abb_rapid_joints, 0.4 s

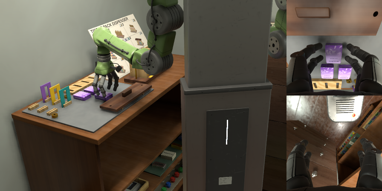R joints -17 -56 54 114 120 147 48, 260 -143 150, 0 0 -100, 0 100 0, 126, tips 18 -74 147, 18 74 147, -18 74 147, -18 -74 147. L joints 46 -13 17 102 133 130 52, 307 436 51, 3 4 -100, -82 58 0, 60, tips 18 38 146, 18 -38 146, -18 -38 147, -18 38 147. Torso joints 765. Base. Camera -1165 267 672, 91 0 -41, -3 -100 -7
T_ROB_R: MoveAbsJ [-16.9,-56.1,54.5,114.0,120.5,147.1,47.6], vmax, fine, tool0;
T_ROB_R: g_MoveTo 126.1;
T_ROB_R: Set_thumb [18.4,-73.8,146.7];
T_ROB_R: Set_index [18.4,73.7,146.7];
T_ROB_R: Set_middle [-18.4,73.7,146.7];
T_ROB_R: Set_ring [-18.4,-73.7,146.7];
T_ROB_L: MoveAbsJ [46.1,-12.5,17.0,101.7,132.8,129.6,51.7], vmax, fine, tool0;
T_ROB_L: g_MoveTo 59.9;
T_ROB_L: Set_thumb [18.4,38.2,146.5];
T_ROB_L: Set_index [18.4,-37.7,146.5];
T_ROB_L: Set_middle [-18.4,-37.9,146.8];
T_ROB_L: Set_ring [-18.4,38.1,146.8];
Set_torso [765.2];
Set_base [0.0,0.0,0.0];

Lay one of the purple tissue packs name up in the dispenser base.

T_ROB_L: MoveAbsJ [45.9,-12.4,16.8,101.5,133.0,129.2,52.2], vmax, fine, tool0;
T_ROB_L: g_MoveTo 60.2;
T_ROB_L: Set_thumb [18.4,38.3,146.5];
T_ROB_L: Set_index [18.4,-37.4,146.5];
T_ROB_L: Set_middle [-18.4,-37.6,146.8];
T_ROB_L: Set_ring [-18.4,38.8,146.7];
